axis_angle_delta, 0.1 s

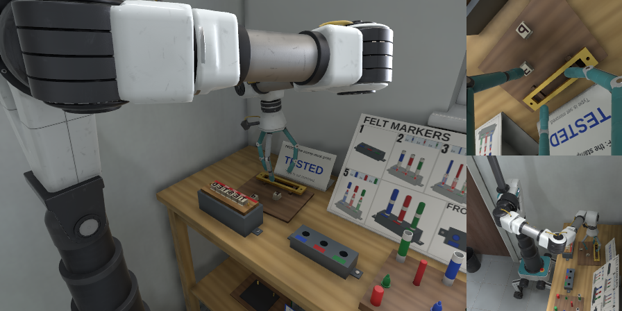R 560 -64 81, 0 -10 -99, 93 36 -3, 72, tips 0 -42 199, 37 21 199, -37 21 199. Camera -90 -539 568, 62 63 -47, 70 -72 -5

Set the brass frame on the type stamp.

position: 3.6 0.4 -1.4; rotation: 0.34 -0.05 -0.94 15.4; gripper: 7.2; index: 0.0 0.0 0.0; middle: 0.0 0.0 0.0
